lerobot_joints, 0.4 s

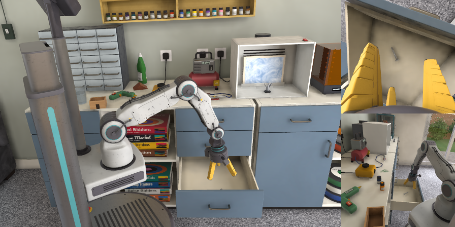R joints 15 61 95 16 -107, 528 -124 157, 13 -3 -99, -99 -3 -13, 101. Torso joints 183. Camera -202 -1026 987, 42 82 -40, 88 -48 -5
{"j1.pos": 14.8, "j2.pos": 61.5, "j3.pos": 94.8, "j4.pos": 16.1, "j5.pos": -106.6, "grip.pos": 100, "t1.pos": 182.6}

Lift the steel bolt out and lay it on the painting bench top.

{"j1.pos": 11.7, "j2.pos": 78.7, "j3.pos": 65.7, "j4.pos": 35.4, "j5.pos": -109.4, "grip.pos": 60, "t1.pos": 182.6}
